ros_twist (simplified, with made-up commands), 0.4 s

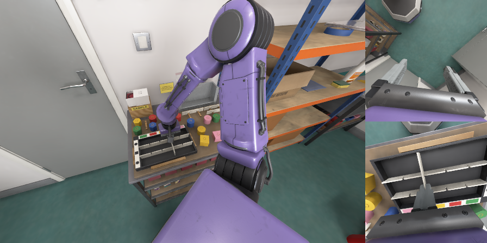R 392 -314 841, 4 -2 -100, 53 84 0, 2. L 429 402 1100, 0 0 -100, 0 100 0, 94. Base. Head -50 47. Camera 101 -62 1380, 44 -53 -73, -77 -64 0

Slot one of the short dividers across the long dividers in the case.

right_twist: {linear: {x: 0.000, y: 0.000, z: -0.020}, angular: {x: 0.00, y: 0.00, z: 0.00}}
right_gripper: {position: 0.000}
left_twist: {linear: {x: 0.000, y: 0.000, z: 0.000}, angular: {x: 0.00, y: 0.00, z: 0.00}}
left_gripper: {position: 0.094}
cmd_vel: {linear: {x: 0.000, y: 0.000}, angular: {z: 0.000}}
head: {pan: 0.00, tilt: 0.00}
